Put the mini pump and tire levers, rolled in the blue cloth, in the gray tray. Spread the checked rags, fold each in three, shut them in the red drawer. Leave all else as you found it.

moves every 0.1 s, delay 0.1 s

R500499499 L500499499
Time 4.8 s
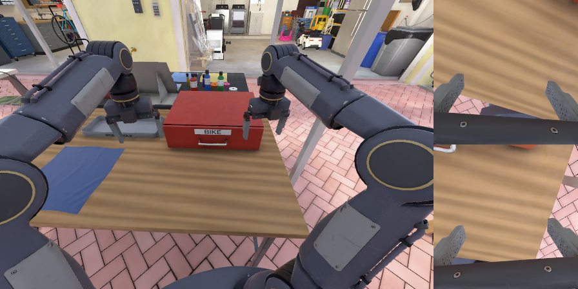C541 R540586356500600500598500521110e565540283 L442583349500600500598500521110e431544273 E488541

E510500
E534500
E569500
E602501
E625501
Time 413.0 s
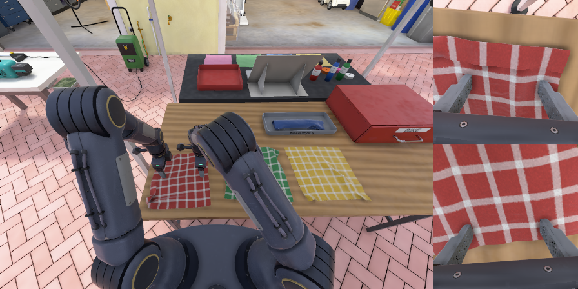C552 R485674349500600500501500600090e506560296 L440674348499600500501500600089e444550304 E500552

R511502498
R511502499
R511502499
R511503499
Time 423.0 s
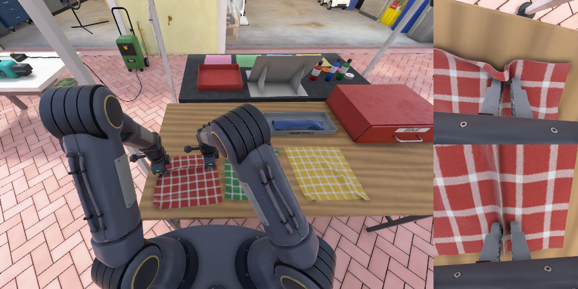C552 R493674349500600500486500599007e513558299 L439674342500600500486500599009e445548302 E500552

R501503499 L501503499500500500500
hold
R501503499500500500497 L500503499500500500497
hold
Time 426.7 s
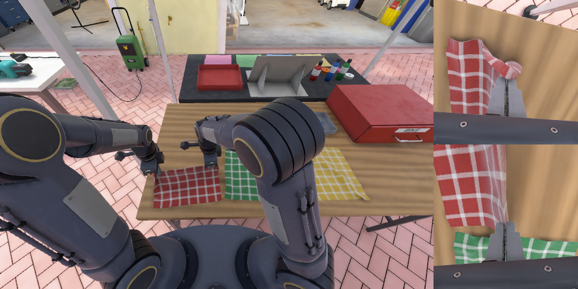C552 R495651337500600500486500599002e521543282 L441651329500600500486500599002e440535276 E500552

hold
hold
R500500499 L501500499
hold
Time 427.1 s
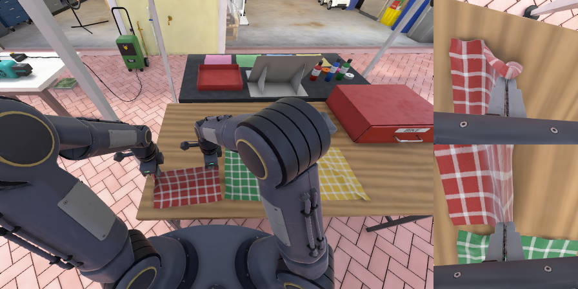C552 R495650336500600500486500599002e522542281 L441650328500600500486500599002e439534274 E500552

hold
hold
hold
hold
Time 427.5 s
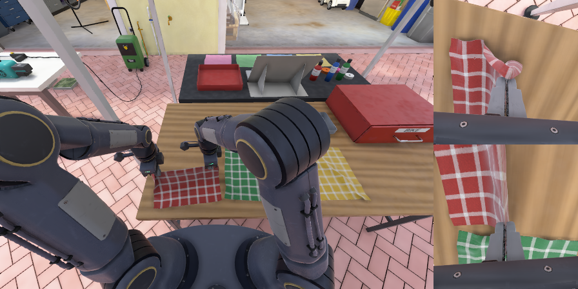C552 R495651335500600500486500599002e522542281 L441650328500600500486500599002e439534274 E500552

hold
hold
hold
hold
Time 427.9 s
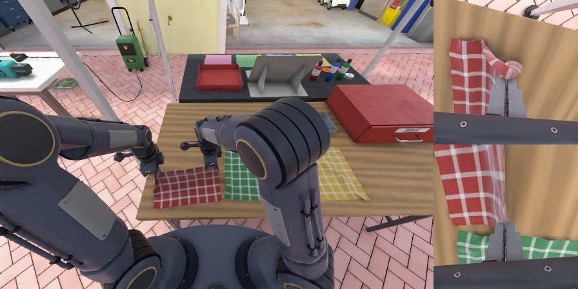C552 R495651335500600500486500599002e522542281 L441650328500600500486500599002e439534274 E500552

hold
hold
R497502499 L498502499500501500500
R494505499 L495505499
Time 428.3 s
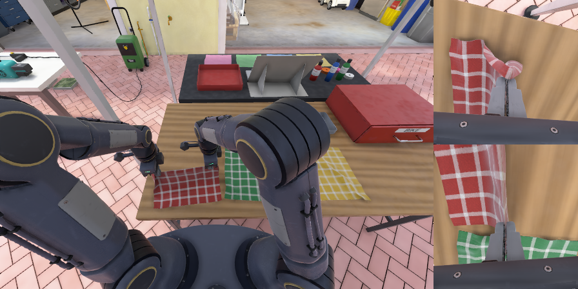C552 R495651335500600500486500599002e522542281 L441650328500600500486500599002e439534274 E500552

R493508500 L494508500
R496509502 L496510502
R500510506500501500500 L500510506
R503509510 L503509510
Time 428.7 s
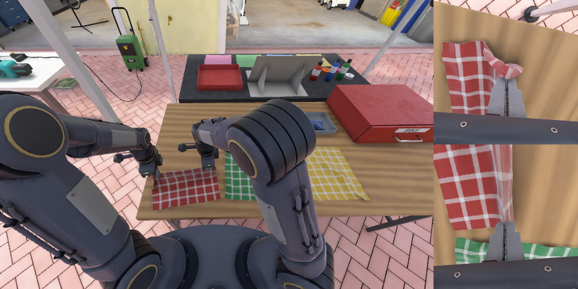C552 R492654336500600500486500599002e519544283 L439654329500600500487500599002e440535277 E500552

R505508513 L504508514
R505508515 L505507515
R504508515 L504508515
R502509514 L502508514
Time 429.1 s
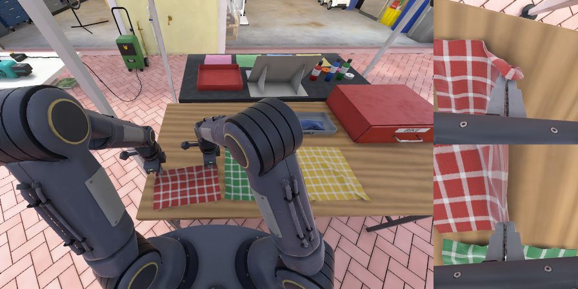C552 R494658342500600500487500599002e518547288 L441658335500600500487500599002e443538285 E500552

R501509513 L501509513
R501510512 L501509512
R500510512 L500510512
R500510512 L500510512
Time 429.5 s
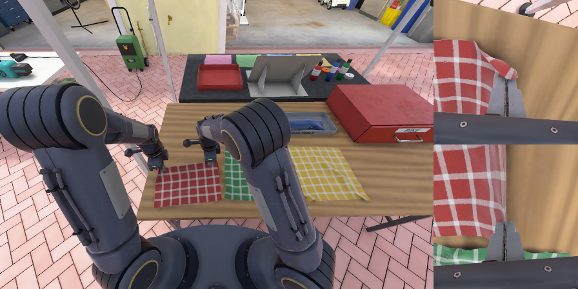C552 R494662348500600500487500599002e517551293 L441662340500600500487500599002e445541291 E500552

R500510512 L500510512
R500511511e494512511 L500510511
R499510511e493513510 L499510511
R499510511 L498510511
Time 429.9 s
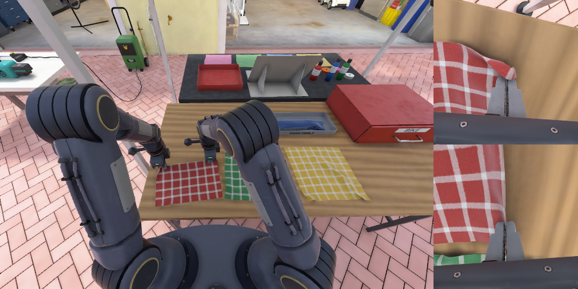C552 R494667353500600500487500599002e515555298 L441667345500600500487500599002e446545298 E500552

R498510511 L497511511
R496510510 L497510511
R496508508 L497508508
R498505505 L498505505
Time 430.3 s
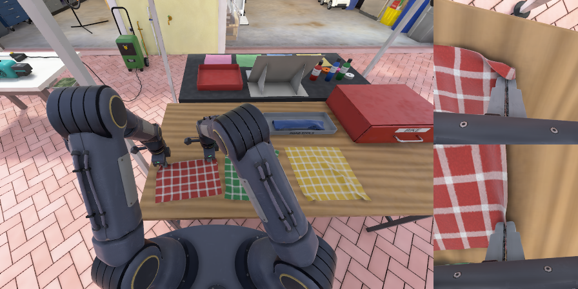C552 R493671357500600500487500599002e513560302 L439671350500600500487500599002e446549303 E500552

R500502502 L499502502
R500501501
hold
hold
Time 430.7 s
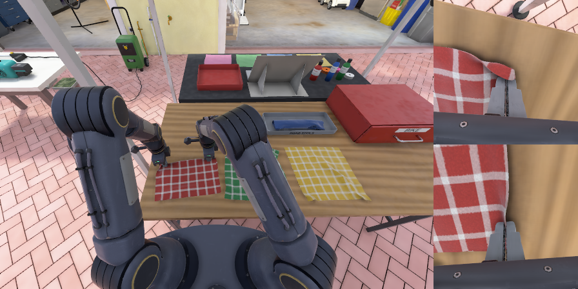C552 R492672359500600500487500599002e513562303 L439672351500600500487500599002e445550305 E500552

R501499501500499500510 L501500501500500500510
R501499503500499500522 L501500503500500500522
R500500506 L500500506
R500500508 L499500508
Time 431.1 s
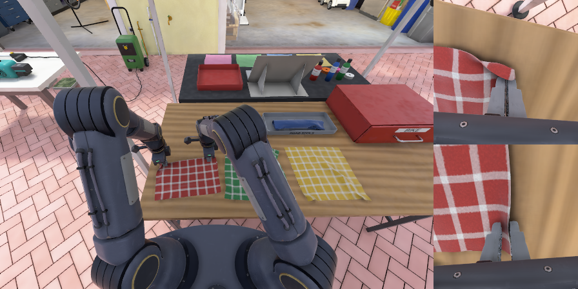C552 R492672360500600500486500599018e513562304 L439672352500600500487500599009e446550305 E500552

R499499511 L499500511501499500500
R499498512 L499499512
R499498509 L499497509
R500496506500500500503 L499495506500501500503
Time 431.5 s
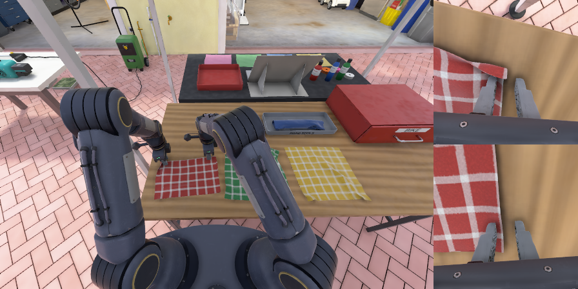C552 R492672364500600500486500599024e513565306 L438672356500600500486500599024e446552307 E500552

R500489502 L500489502
R500483500500500500506 L501484500500500500503
R501483497 L501483497
R502487496500500500503 L501486496500500500503
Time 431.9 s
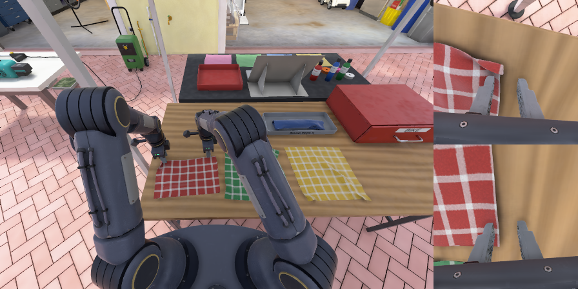C552 R491667365500600500486500599030e514564306 L438668358500600500486500599030e445551306 E500552

R502491493 L500491493
R503495490 L500495490500500500503
R504497484 L500497484
R506498479500501500505 L500498478
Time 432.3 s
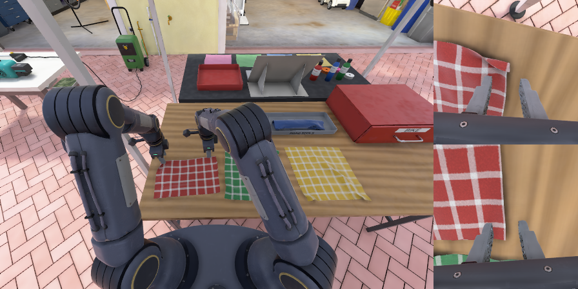C552 R492665362500600499486501599033e515561303 L438665355501600500486500599036e445548303 E500552

R507498473e500486484 L500498473500501500500
R508498468500501500503 L499498468500501500505
R508499464 L499498464
R510499463 L499499462
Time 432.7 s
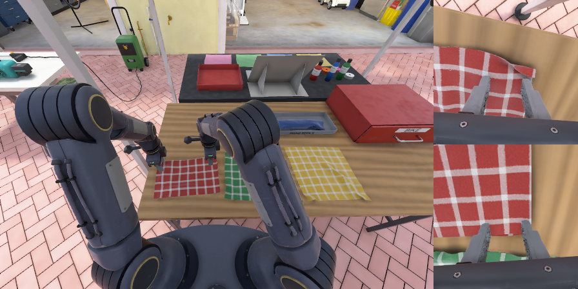C552 R495664351500600500487500599041e516555297 L437664344501600500487500599041e444544297 E500552

R509499468 L499499468
R506499477 L499499477
R503500487 L500499488500501501500
hold
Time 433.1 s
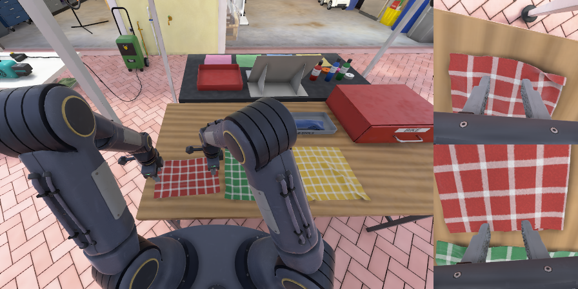C552 R497664341500600500487500599041e518549291 L436664333501600500487500599041e441540289 E500552

R501499499
hold
hold
hold
R501503499501501500500 L501503500
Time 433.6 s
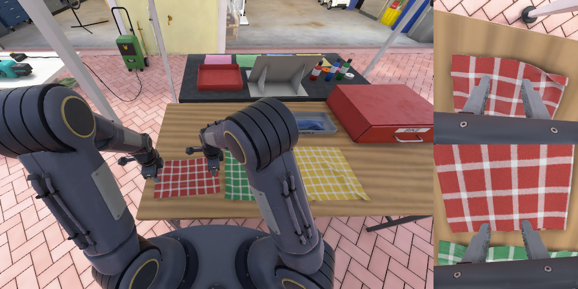C552 R497664339500600499487501599041e518548290 L436664332500600500488500599041e442540289 E500552

R501507499 L501506501
R501510499501502500500 L501510502500501500500
R501512500501502501500 L501512503501502500500
R501514500501502501500 L501514504501502500500
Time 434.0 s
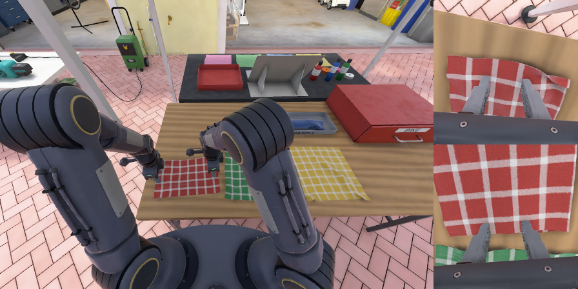C552 R498667340500600501489499599041e517549291 L437667333500600500489500599041e442541291 E500552

R501514500501502500500 L501513503501502500500
R501511499501502500500 L501510503
R501507499 L501507502
R501503499 L501503501500501500500
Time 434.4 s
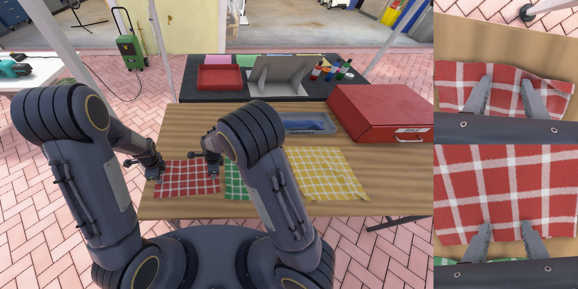C552 R498672340500600502492498600041e515552293 L437672334500600501491499600041e442544296 E500552

hold
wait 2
R501500499 L501500499
R501502499 L501502499
R500503499 L501503499
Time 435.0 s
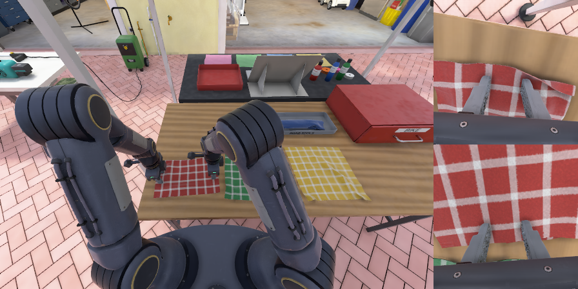C552 R498673340500600502492498600041e515552294 L437673335500600501492499600041e442545298 E500552

R500503499 L500503499
R500504499 L500503499
hold
R500503499
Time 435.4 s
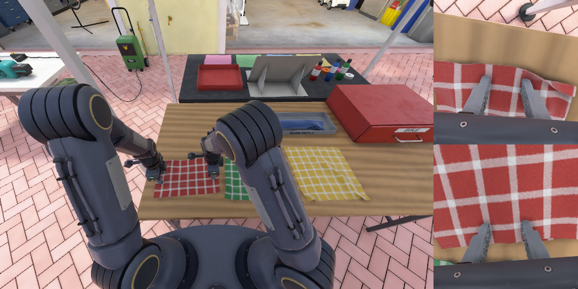C552 R498674340500600502492498600041e515553295 L437674335500600501492499600041e442545299 E500552

hold
R500502499500500500495 L501503499500500500495
hold
L500502499
hold
R501503499
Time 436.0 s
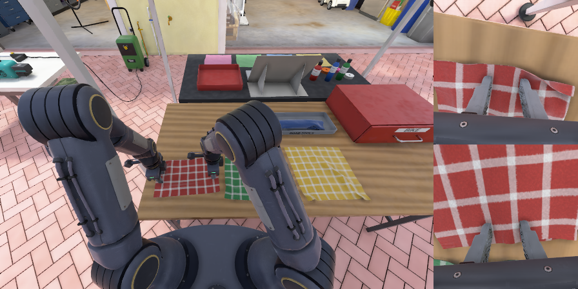C552 R497673340500600502492498600036e515553294 L437674335500600501492499600036e442545299 E500552

hold
R501502499500500500496 L500502499500500500496
hold
L501503499
R501503498
R501503499500500501495 L501502499500500500495
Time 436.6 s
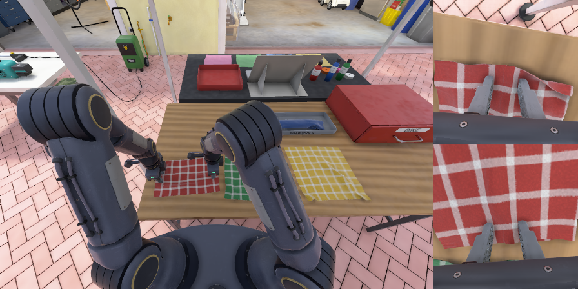C552 R498673340500600502492498600033e515553294 L437674335500600501492499600033e442545299 E500552

hold
hold
R501503498
R501503498500500500496 L500503498500500500496
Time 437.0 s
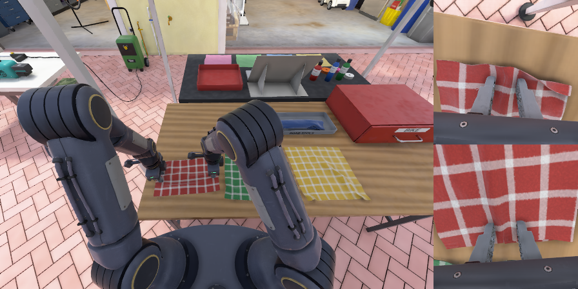C552 R498673340499600502492498600028e515553295 L437674335500600502492498600028e442545299 E500552

hold
hold
hold
R501503499500500500494 L501502499500500500495
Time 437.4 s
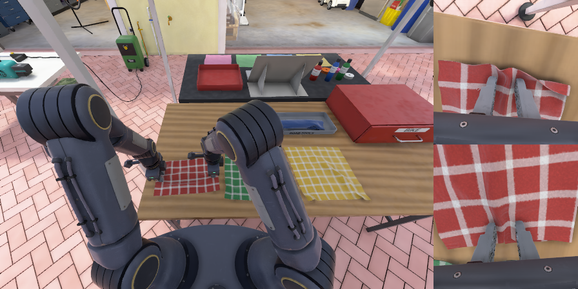C552 R497673340499600503492497600025e515552295 L437674335501600502491498600024e442545298 E500552

hold
L501503499
R501502498
R501503498499501500496 L500503498500501500496
hold
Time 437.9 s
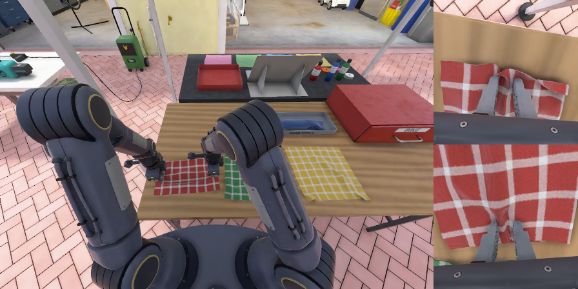C552 R498673340499600503492497600016e515552294 L437674335501600502491498600016e442545298 E500552

L501502498
L501502499499500501500
R501503498500500500495 L500503499499500501495
hold
